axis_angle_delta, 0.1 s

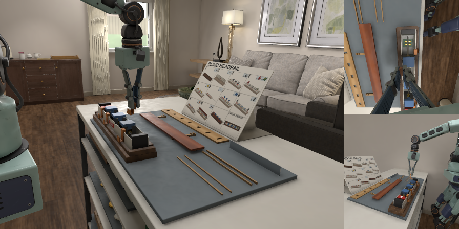R 463 241 161, 5 6 -100, -100 -5 -5, 9. Base. Camera 41 -501 371, 60 75 -28, 79 -62 2

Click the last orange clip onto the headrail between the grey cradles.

position: -3.5 4.1 -0.1; rotation: 0.13 0.19 -0.97 9.7; gripper: 0.0
base: 0.0 0.0 0.0
